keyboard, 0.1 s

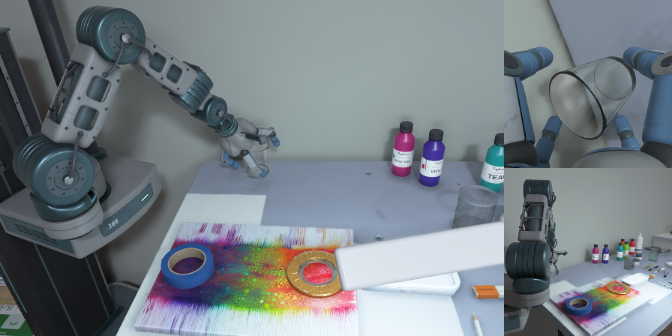R -38 569 1037, 37 78 50, -90 44 -2, 115, tips 0 -67 158, 67 0 158, 0 67 158, -67 0 158. Camera 634, -4 51 86, 100 8 0

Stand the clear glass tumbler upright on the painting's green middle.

> x7 thumb 0 3 0 index -4 0 0 middle 0 -6 0 ring 4 0 0
